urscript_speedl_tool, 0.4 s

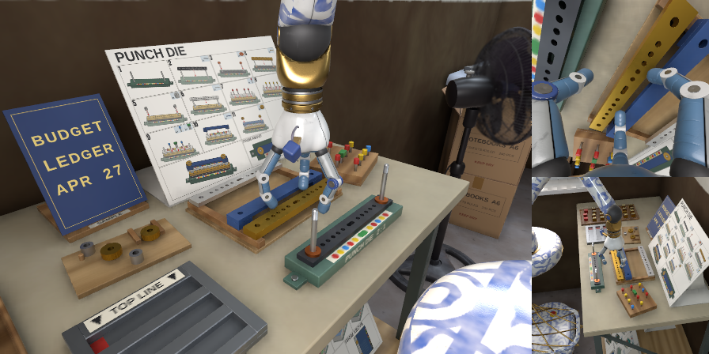R 52 281 493, 1 100 0, -73 1 68, 77, tips 0 -47 146, 41 23 146, -40 23 147. Base. Camera 1126, -1 44 90, 100 2 0

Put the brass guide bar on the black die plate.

speedl(in_tool([0.000, 0.026, 0.003, 0.00, 0.00, 0.00]), a=5)
rq_move(115)
set_thumb([0.000, 0.000, 0.000])
set_index([0.000, 0.000, 0.000])
set_middle([0.000, 0.000, 0.000])
set_base([0.000, 0.000, 0.000])
